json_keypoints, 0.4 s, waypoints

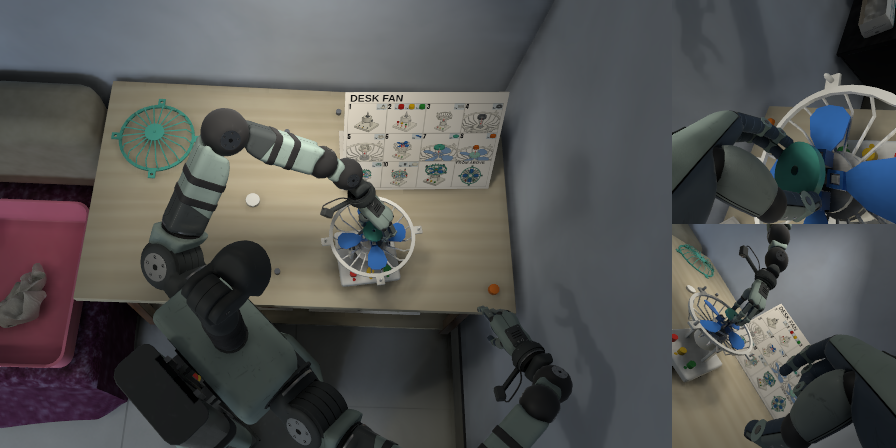R 461 -332 310, 13 36 -92, 33 86 39, 35, tips 12 7 104, 13 72 105, 6 37 62, -9 34 55. L 482 2 197, 1 -1 -100, -23 97 -1, 46, tips 13 -11 105, 20 -70 106, 5 -68 105, -8 -36 47. Base. Camera -7 -260 1580, 29 23 -93, 71 -70 5
{"right": {"points": [445.8, -376.1, 420.7, 452.4, -355.9, 299.4, 470.5, -308.7, 320.7], "thumb": [12.4, 6.8, 104.1], "index": [12.7, 71.9, 105.4], "middle": [5.6, 36.6, 61.9], "ring": [-8.5, 33.8, 55.4]}, "left": {"points": [480.7, 2.7, 316.8, 474.6, 33.8, 196.4, 489.6, -30.4, 197.2], "thumb": [12.7, -10.5, 104.6], "index": [19.7, -70.0, 105.7], "middle": [4.8, -68.0, 105.5], "ring": [-8.3, -35.8, 47.1]}, "base": [0.0, 0.0, 0.000]}

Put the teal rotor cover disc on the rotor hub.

{"right": {"points": [445.9, -376.0, 420.7, 452.4, -356.0, 299.4, 470.7, -308.7, 320.7], "thumb": [12.5, 6.7, 104.1], "middle": [5.7, 36.6, 62.0], "ring": [-8.6, 34.0, 54.9]}, "left": {"points": [480.6, 2.0, 309.3, 476.6, 25.6, 189.0, 488.1, -23.8, 189.6], "thumb": [11.7, -22.5, 102.6], "index": [19.1, -64.5, 105.5], "middle": [4.9, -61.6, 104.4], "ring": [-8.2, -35.3, 47.4]}}
